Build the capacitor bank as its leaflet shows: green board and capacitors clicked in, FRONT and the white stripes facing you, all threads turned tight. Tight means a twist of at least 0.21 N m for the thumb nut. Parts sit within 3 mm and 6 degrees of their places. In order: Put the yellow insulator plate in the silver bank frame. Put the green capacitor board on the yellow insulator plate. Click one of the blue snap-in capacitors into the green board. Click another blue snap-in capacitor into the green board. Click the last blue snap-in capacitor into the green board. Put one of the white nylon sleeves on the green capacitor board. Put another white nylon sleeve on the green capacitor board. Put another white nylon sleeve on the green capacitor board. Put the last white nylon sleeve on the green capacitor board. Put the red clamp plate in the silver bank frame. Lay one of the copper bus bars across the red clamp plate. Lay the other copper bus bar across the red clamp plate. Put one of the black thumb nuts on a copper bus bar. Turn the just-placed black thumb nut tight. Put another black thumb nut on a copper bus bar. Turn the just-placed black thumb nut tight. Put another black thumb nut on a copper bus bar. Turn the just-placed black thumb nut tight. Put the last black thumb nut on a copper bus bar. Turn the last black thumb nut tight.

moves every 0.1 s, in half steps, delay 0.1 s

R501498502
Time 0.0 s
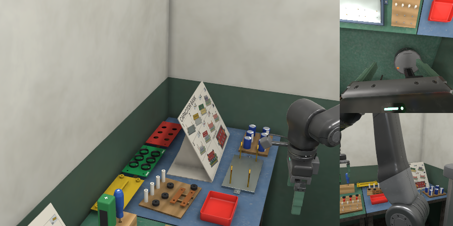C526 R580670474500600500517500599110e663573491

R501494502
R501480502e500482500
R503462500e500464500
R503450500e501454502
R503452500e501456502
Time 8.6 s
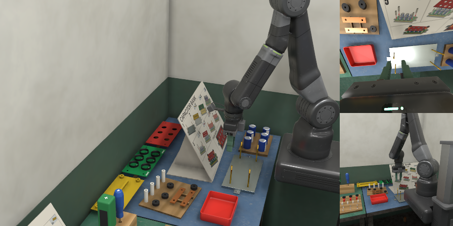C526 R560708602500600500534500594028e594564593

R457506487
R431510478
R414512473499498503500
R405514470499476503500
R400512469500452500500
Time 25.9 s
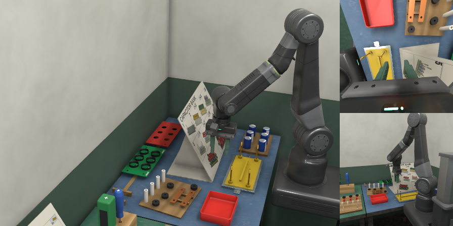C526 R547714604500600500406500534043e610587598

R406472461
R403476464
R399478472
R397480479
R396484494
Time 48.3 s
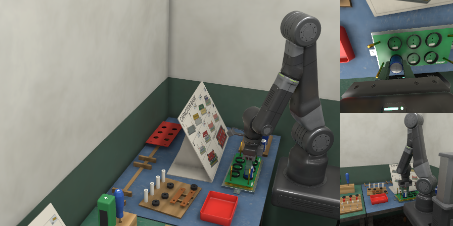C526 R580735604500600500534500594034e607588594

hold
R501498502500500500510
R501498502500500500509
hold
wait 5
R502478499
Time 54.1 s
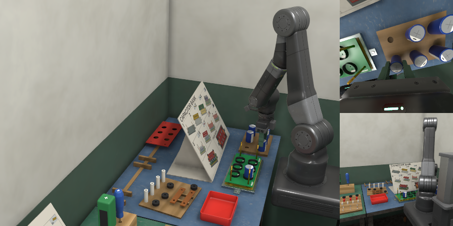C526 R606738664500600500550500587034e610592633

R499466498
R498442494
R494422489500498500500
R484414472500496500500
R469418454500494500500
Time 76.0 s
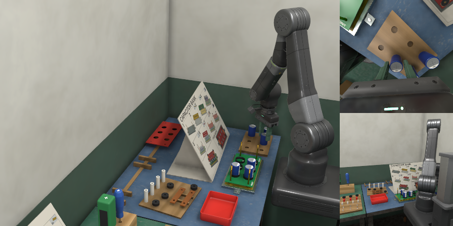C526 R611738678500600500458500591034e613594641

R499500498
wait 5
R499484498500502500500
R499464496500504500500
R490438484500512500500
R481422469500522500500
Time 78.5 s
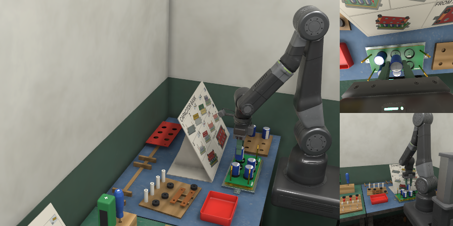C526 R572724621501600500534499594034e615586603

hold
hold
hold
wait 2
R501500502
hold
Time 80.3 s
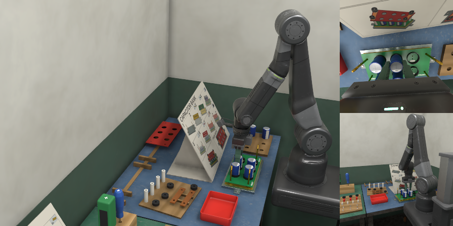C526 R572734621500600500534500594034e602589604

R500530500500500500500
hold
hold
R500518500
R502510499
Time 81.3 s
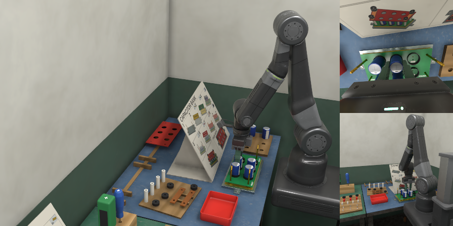C526 R572735621500600500534500594034e601590604

hold
hold
R502498499500500500510
R502498499500500500509
hold
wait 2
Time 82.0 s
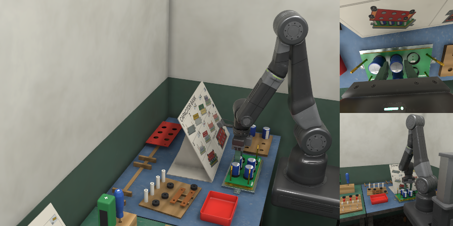C526 R572734621500600500534500594044e601590604

hold
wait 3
R501476502
R502452506500498500508
R513438530500492500500
R523438560500486500500
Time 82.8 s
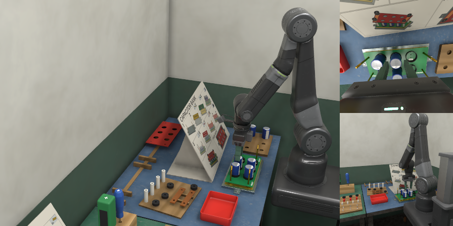C526 R573728622500600500533500594043e608588603

R532452584500482500500
R535470600500480500500
R537484606500480500500
R538492608502480499500
R540498609501480497500
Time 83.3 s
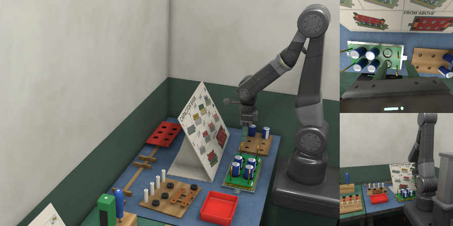C526 R581718646499600499517501599051e622585608

R540502609501480497500
R538506609502480499500
R540508607502480499500
R540512607502480499500
R540516607502480499500
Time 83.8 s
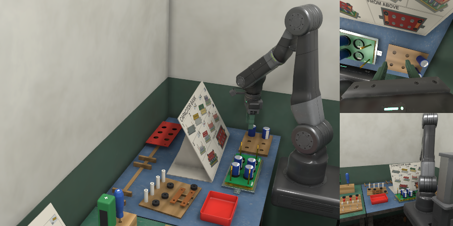C526 R592719674500600499499501600051e617587621

R536524604502480499500
R533530594502480499500
R526534567502486499500
R516534539504492499500
R506522517504496499500
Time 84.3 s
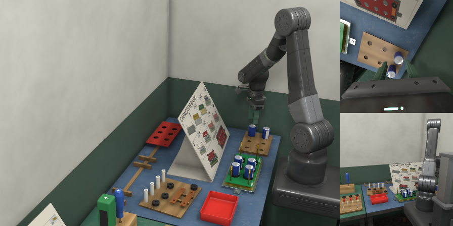C526 R600726697500600499484501599051e614594641

hold
hold
R499500498500500500500
hold
hold
R501498497
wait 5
R501498496
hold
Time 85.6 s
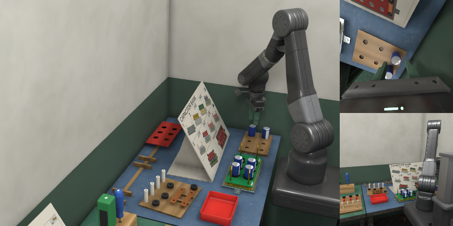C526 R601728699500600500482500598051e612595644

hold
hold
R499516498500490500500
R501534496500482500500
R501542496500486500500
R499538498
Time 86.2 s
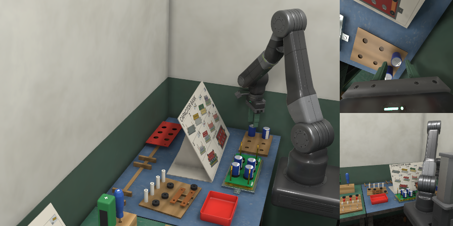C526 R601731698500600500476500597051e611597646

R499526498
R501512497
R501504497
hold
hold
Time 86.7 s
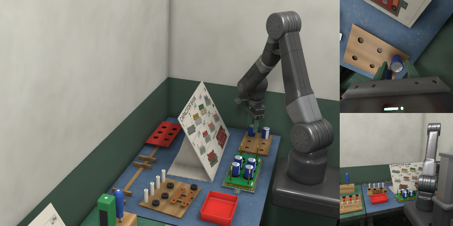C526 R601738698500600500474500596051e608600651

R501498497500500500460
R501498497500500500460
R499500498500500500460
R499500498
hold
R501498497500500500466
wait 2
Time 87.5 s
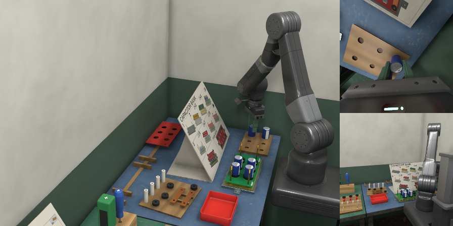C526 R601738698500600500474500596034e608600651

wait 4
R499482498
R501466496500506500500
R499444485500518500500
R496430472500530500500
R492426448500540500500
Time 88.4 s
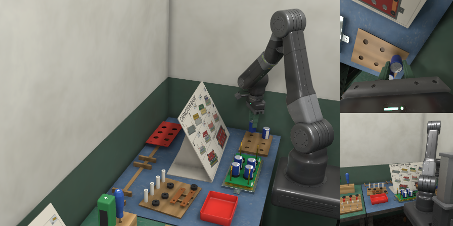C526 R600729696500600500482500598034e611596645

R489432426500544500500
R488444411500546500500
R485456403500546500500
R483468398500546500500
R484476395498546501500
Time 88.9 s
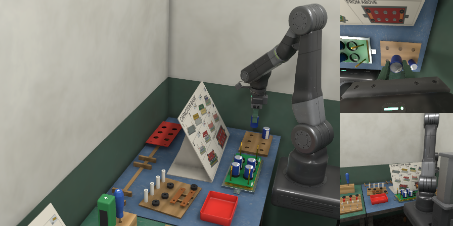C526 R597714675500600501523499597034e621587621

R484484395498546501500
R484490393498546501500
R481496392498548501500
R482502394498548501500
R482512396498546501500
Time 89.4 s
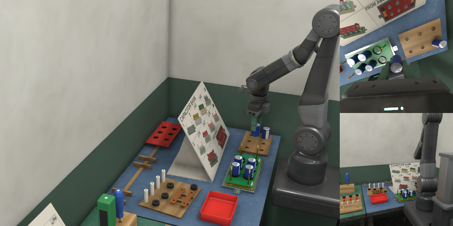C526 R592711647501600500562499578034e634584603

R484524402498544501500
R489552432498532501500
R492576467498518501500
R495572491
R499552498
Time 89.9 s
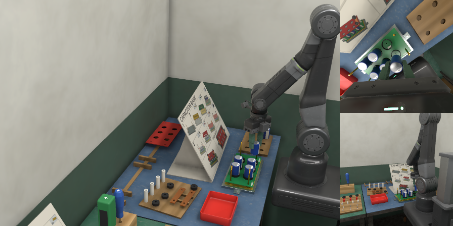C526 R590724630501600500582500558034e630584603

R502526499501500502500
hold
hold
hold
hold
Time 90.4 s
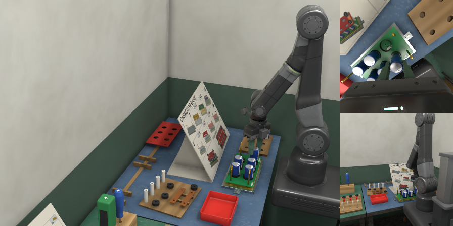C526 R590728630500600500582500558034e619585606

hold
R498500501
R499500503
hold
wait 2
R500508500
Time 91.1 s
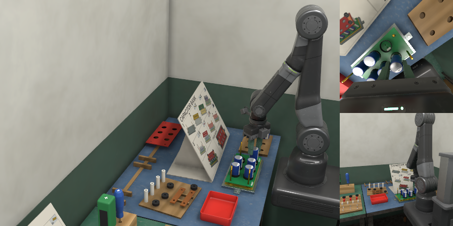C526 R589729630500600500582500558034e619585606

R500516500
R500518500
R500516500
R502516499
R502518499
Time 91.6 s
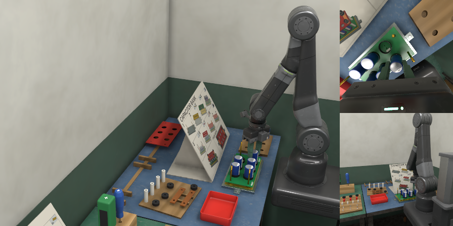C526 R589732630500600500582500558034e613587608

R502520499
R502524499
R500530500
R500532500
R500528500
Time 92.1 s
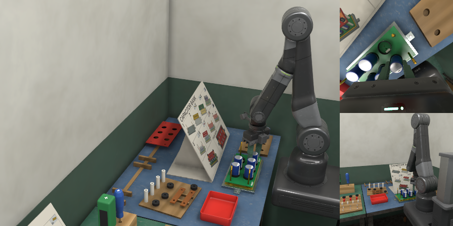C526 R589735630500600500582500558034e608588609

hold
R500518500
R500510500
R500504500
R500500500
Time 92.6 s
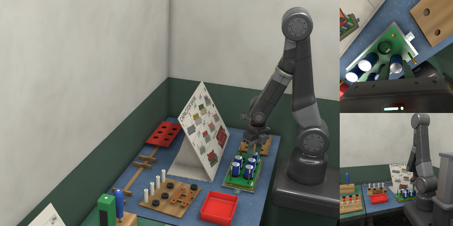C526 R589735630500600500582500558034e608588609

R500498500
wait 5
R500498500500500500510
R500498500500500500509
hold
hold
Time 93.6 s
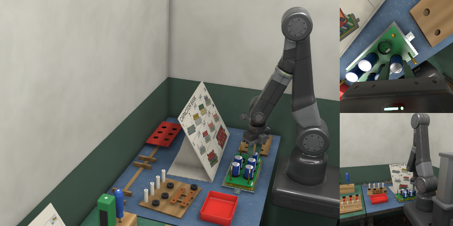C526 R589735630500600500582500558034e608588609

hold
hold
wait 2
R500476500
R501450504500502500508
R512428521500508500500
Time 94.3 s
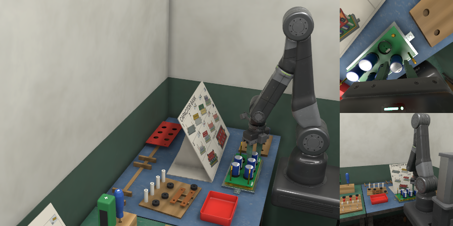C526 R589733630500600500582500558043e611587608

R520424544500512500500
R531442570499516498500
R539466592499518498500
R543486604499520498500
R544496607502520499500
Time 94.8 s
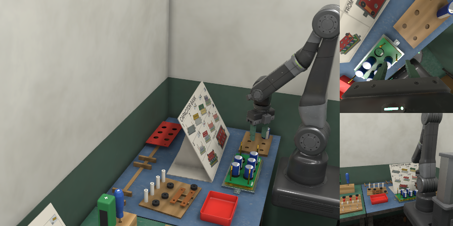C526 R595717644500600499588501548051e633584604

R545504609502520499500
R547510609501520497500
R546516607501520497500
R545520605502520499500
R542528602502518499500
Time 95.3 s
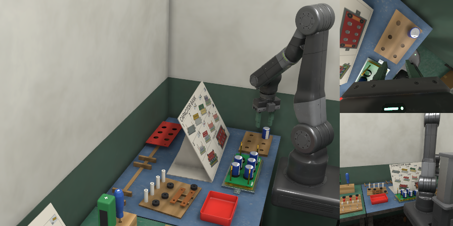C526 R607718672500600499595501531051e625586618

R539536592501518497500
R528540567501514497500
R518538538502508499500
R508524516502504499500
hold
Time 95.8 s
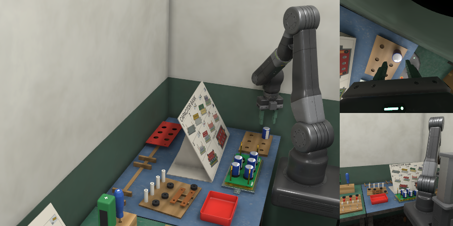C526 R616726692500600499598500518051e620592639

hold
hold
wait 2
R501500496
hold
hold
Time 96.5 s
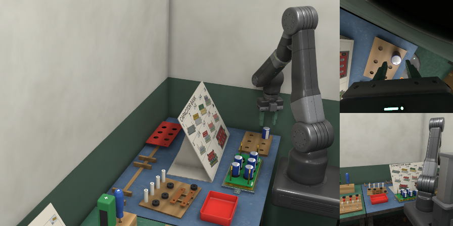C526 R616728692500600500598500517051e620592641

R499498498
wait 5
R500516500
R498534501
R498544501
R499540498
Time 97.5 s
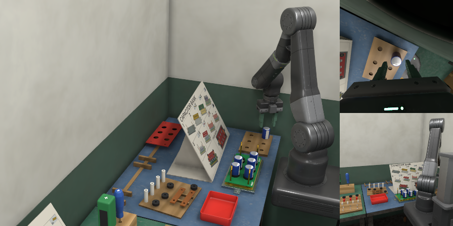C526 R616731693500600500598500517051e619594644

R501526497
R499512498
R499504498
hold
hold
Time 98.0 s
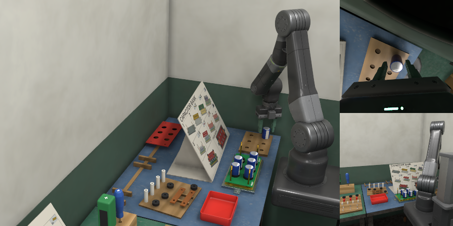C526 R616738693500600500598500517051e616597649

R499500498500500500460
R499500498500500500460
R500498500500500500460
hold
R501498497500500500462
hold
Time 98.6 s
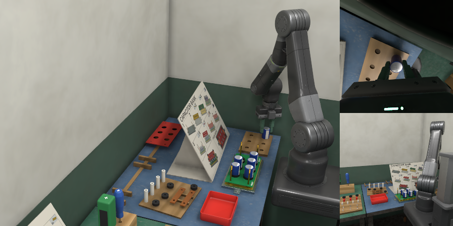C526 R616738693500600500598500517034e616597650

hold
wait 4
R499484498
R499466496500496500500
R493444487502484499500
R485430476500474500500
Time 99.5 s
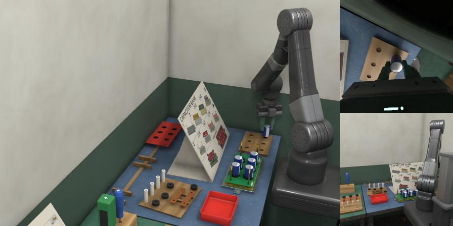C526 R616733692500600500598500520034e617595647

R471426453500466500500
R458432436500462500500
R449444422500460500500
R446456417498460501500
R442470412498460501500
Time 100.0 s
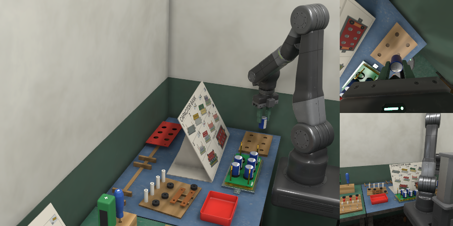C526 R606716678501600501586499550034e623587623

R441478411499460503500
R440484409499460503500
R440488409498462501500
R438496409498462501500
R438502409498460501500
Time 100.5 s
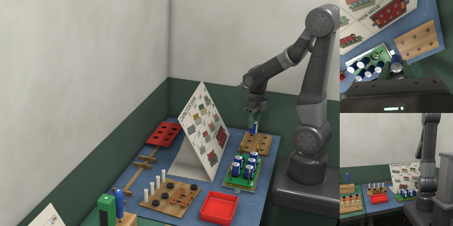C526 R590711654500600500563499578034e630584607

R440512409498460501500
R445526416498462501500
R460554442498472501500
R479576471498484501500
R492572490
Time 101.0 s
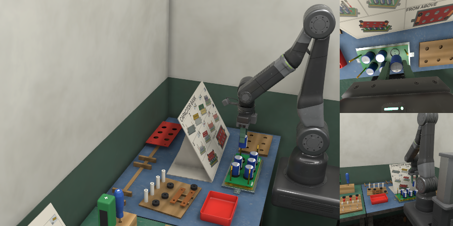C526 R577719635501600500536500593034e625585605

R497552497
R500526500501500502500
hold
R502500499
R502500499
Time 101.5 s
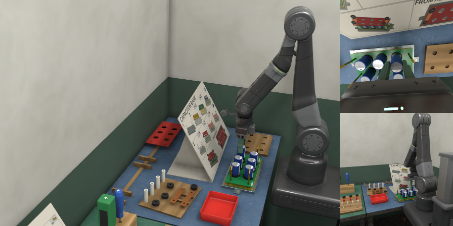C526 R577728634500600500534500594034e610587609

hold
R500508500
R500514500
R500518500
R503518501
R503516501
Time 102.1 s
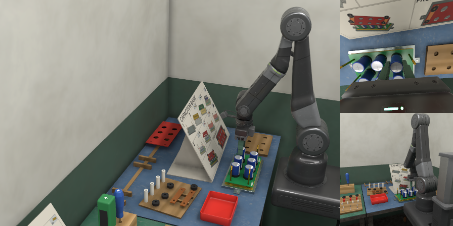C526 R577731634500600500534500594034e606588610

R500516500
R500520500
R500526500
R500530500
R502530499
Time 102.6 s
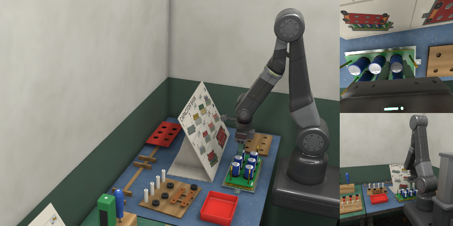C526 R577734634500600500534500594034e602590611

hold
hold
R502520499
R502512499
R502506499
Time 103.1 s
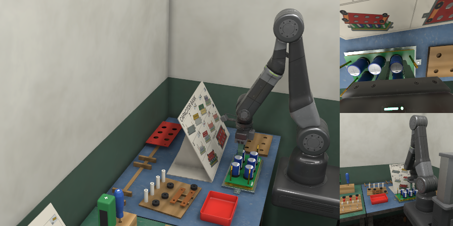C526 R577735634499600500534500594034e601590611

R502502499
R502500499
hold
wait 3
R500498500
hold
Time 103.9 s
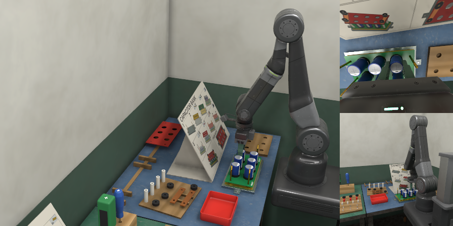C526 R577735634499600500534500594034e602590611

hold
R502498499500500500510
R502498499500500500509
hold
hold
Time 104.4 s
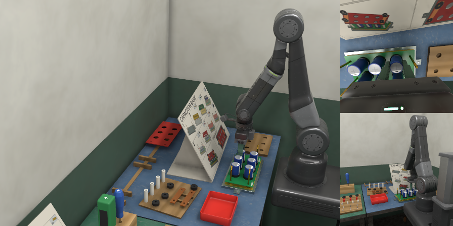C526 R577735634499600500534500594044e602590611

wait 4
R500500500
hold
hold
R501500502
hold
hold
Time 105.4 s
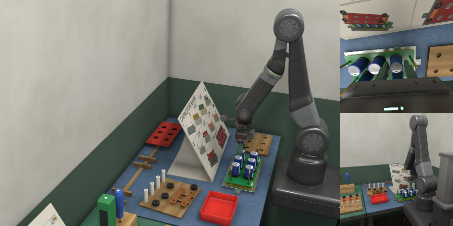C526 R577734635500600500534500594043e602590611

hold
R502476499
R499452496500502500488
R481432483500508500500
R461424467500516500500
R442428455500526500500
